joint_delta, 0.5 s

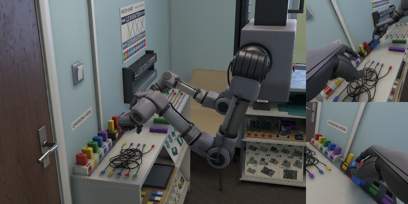R joints 22 6 93 48 -67 -24, 618 -162 110, 18 44 -88, 81 43 39, 0, tips 22 45 123, 23 77 128, 5 34 76, -11 32 67, -26 33 61. L joints 10 -4 122 33 -88 -12, 499 124 154, 7 -40 -91, -86 44 -26, 15, tips 21 -35 124, 25 -95 126, 5 -35 76, -11 -33 67, -26 -32 61. Torso joints 457. Base. Camera -91 1417 785, 34 -88 -34, -93 -36 -3

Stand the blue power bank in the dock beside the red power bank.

R568514412497521711500t503527485i498478496m500500500r500499501l500500500 L501500499500500500499t500500500i500500500m500500500r500500500l500500501
